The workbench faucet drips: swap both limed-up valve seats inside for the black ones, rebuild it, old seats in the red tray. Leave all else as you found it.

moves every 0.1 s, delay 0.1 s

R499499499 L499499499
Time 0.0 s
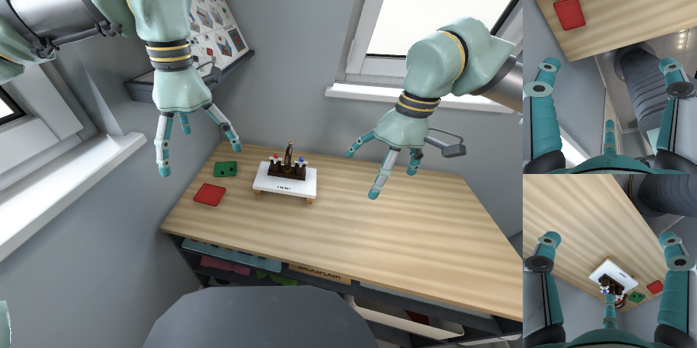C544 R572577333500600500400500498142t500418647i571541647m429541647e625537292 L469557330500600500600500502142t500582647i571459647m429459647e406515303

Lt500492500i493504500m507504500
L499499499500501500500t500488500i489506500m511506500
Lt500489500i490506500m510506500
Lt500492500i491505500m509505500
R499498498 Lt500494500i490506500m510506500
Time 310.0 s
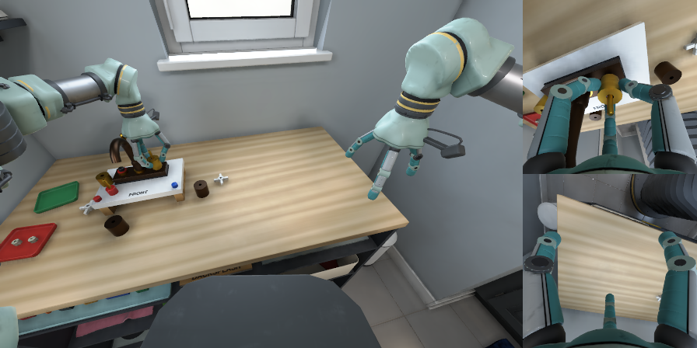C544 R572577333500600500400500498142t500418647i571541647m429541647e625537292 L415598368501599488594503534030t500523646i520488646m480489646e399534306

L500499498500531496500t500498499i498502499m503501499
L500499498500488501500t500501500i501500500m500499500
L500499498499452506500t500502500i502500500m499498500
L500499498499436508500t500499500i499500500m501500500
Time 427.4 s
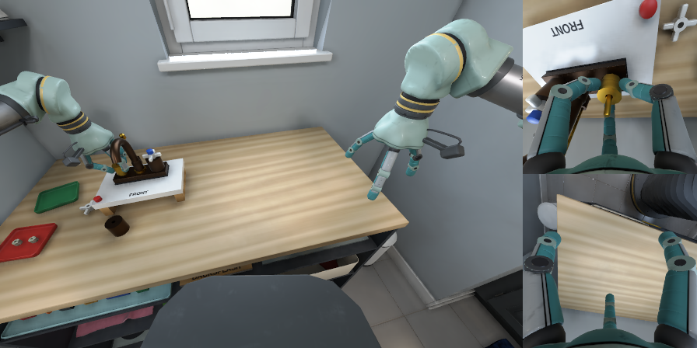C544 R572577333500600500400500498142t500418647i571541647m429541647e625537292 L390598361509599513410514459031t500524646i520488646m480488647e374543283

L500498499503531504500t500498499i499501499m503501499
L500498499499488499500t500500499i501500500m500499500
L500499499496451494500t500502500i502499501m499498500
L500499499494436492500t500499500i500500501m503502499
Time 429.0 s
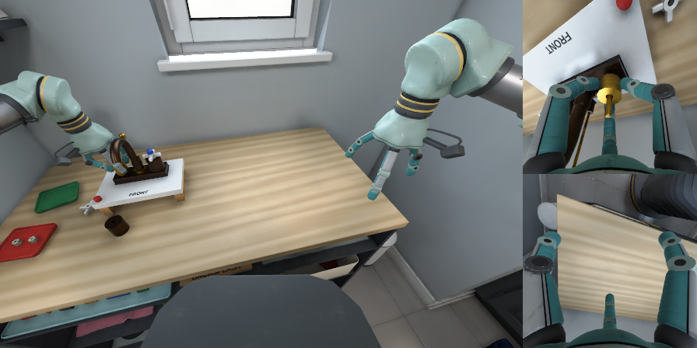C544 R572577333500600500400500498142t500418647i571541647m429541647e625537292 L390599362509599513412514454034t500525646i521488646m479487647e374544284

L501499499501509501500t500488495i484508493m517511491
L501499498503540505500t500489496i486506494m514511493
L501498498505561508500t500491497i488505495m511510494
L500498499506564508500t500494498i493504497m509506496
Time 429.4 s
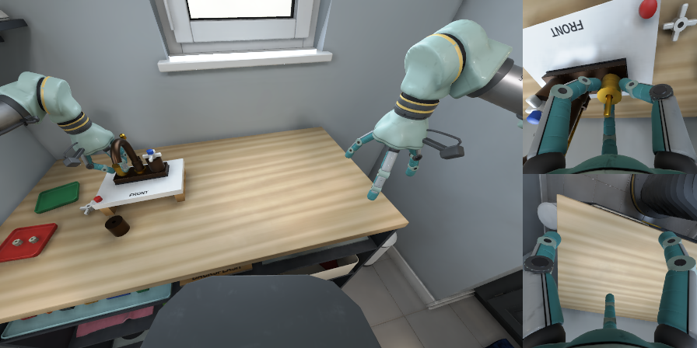C544 R572577333500600500400500498142t500418647i571541647m429541647e626538292 L390599361509599513410513459030t500524646i519488646m480489646e374544284

L500498499503531504500t500498499i499503499m505500499
L500498499500488499500t500501500i503502500m501497500
L501498499496452494500t500502500i504502500m500496500
L501499498495437492500t500499501i502503501m501497500
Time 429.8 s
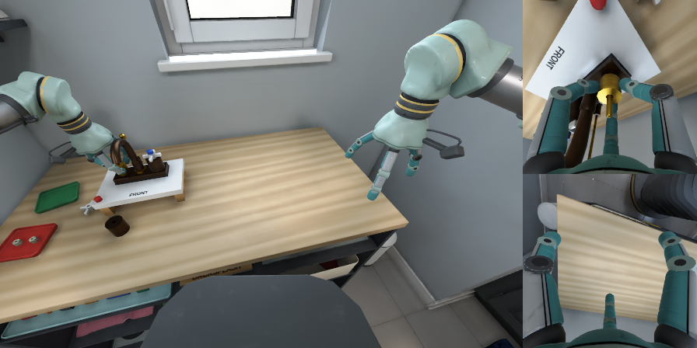C544 R572577333500600500400500498142t500418647i571541647m429541647e626538292 L390599362509599513402511486033t500525646i520485646m478490647e374544284

L501499498495448493500t500497499i498504499m506502498
L500499499498472496500t500492497i491506496m512506495
L500499499501508501500t500491497i489506496m512508495
L501498499504540505500t500493498i491503497m510508496
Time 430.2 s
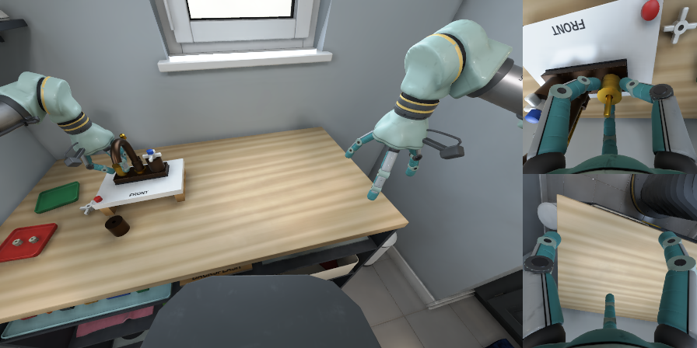C544 R572577333500600500400500498142t500418647i571541647m429541647e626538292 L390599362509599513420515441032t500524646i521489646m480487647e374545284

L501498498506562508500m509508496
L500498499506565509500t500495498i494503498m508505497e503493503
L500499499503531504500t500499499i499503499m504499499
L501498499499488499500t500501500i502502500m500496500
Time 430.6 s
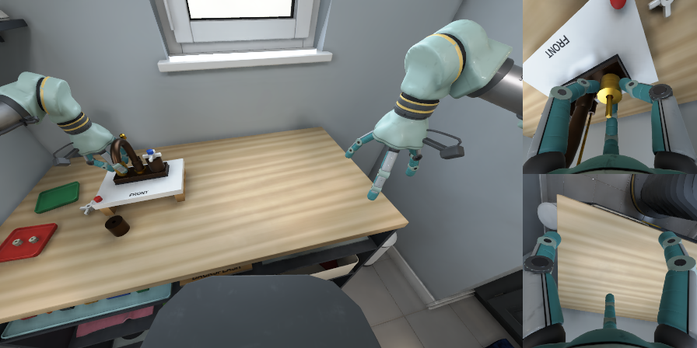C544 R572577333500600500400500498142t500418647i571541647m429541647e626538292 L390599362509599513401510492031t500524646i518484646m478493646e374543284

L501498498496451494500t500502500i504502500m499496500
L501499498494436492500t500499500i501504500m504499499
L500499498495448493500t500495498i495504498m509503497
L500499499t500491497i489507496m514507495
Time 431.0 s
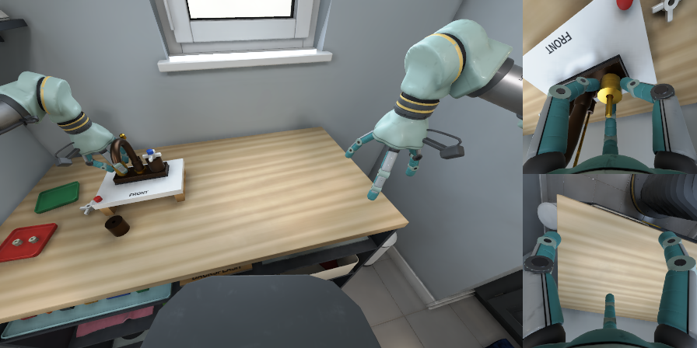C544 R572577333500600500400500498142t500418647i571541647m429541647e625537292 L390599362508599513412514454034t500526646i521487646m479488647e374544284

Lt500491497m512509495
Lt500491497i489506495m511511494
Lt500490497i487505495m511512494
Lt500490496m511513493
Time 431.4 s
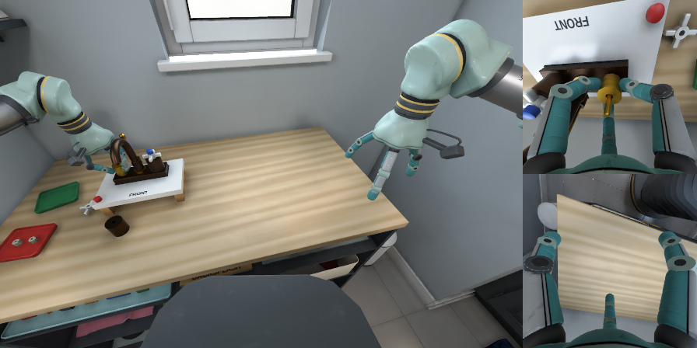C544 R572577333500600500400500498142t500418647i571541647m429541647e625537292 L390599362509599513423515438031t500524646i520489646m482487646e374545284

Li487504495m510513494
Lt500492497i488503496m509513495
L501499498501503500500t500493497i490502496m507512495
L501499498502522503500t500494498i490502497
L500499498504544506500i491502497m507511496
L500499499506563508500
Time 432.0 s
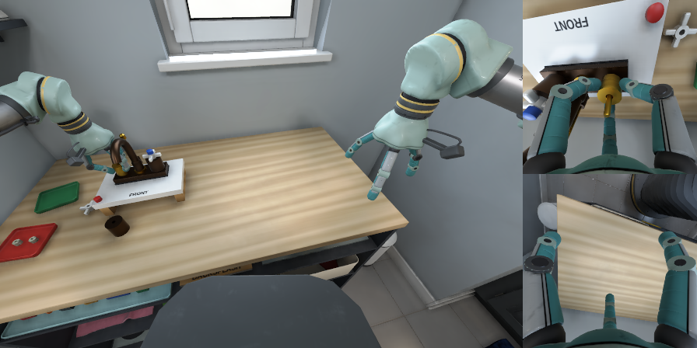C544 R572577333500600500400500498142t500418647i571541647m429541647e625537292 L390599362509599513420515442031t500524646i520488646m480489647e374545284

L500499499506565508500t500495498i495503498m507506497
L500499499503531504500t500498499i500504499m504499499
L500498499499488499500t500501500i502502500m500496500
L501498499496451494500t500503500i504502500m499496500e502500502
